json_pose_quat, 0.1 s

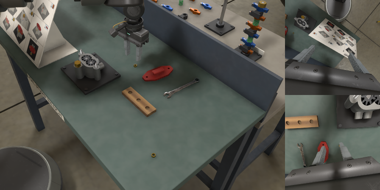R 500 -467 107, -1 1 -100, 17 99 0, 45. L 457 -8 447, 0 0 -100, 0 100 0, 110. Base. Camera -260 -934 803, 61 34 -72, 50 -86 2
{"right": {"position": [0.500, -0.467, 0.107], "rotation": [0.003, -0.085, -0.996, -0.002], "gripper": 0.045}, "left": {"position": [0.457, -0.008, 0.447], "rotation": [0.000, 0.000, 1.000, 0.000], "gripper": 0.110}, "base": [0.000, 0.000, 0.000]}

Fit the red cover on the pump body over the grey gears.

{"right": {"position": [0.537, -0.516, 0.102], "rotation": [0.000, -0.168, -0.986, 0.001]}}
